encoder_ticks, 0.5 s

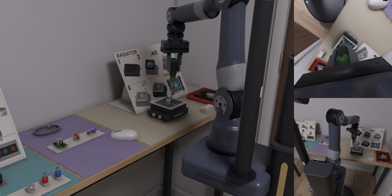R joints 23 15 90 0 75 -164, 411 -149 246, 0 0 -100, 63 78 0, 32. Torso joints 491. Base. Camera -452 1210 692, 56 -76 -34, -80 -60 3
2312,2217,3071,2049,2906,179,32,491,0,0,2048

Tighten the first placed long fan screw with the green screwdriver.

2312,2225,3082,2049,2887,179,22,492,0,0,2048
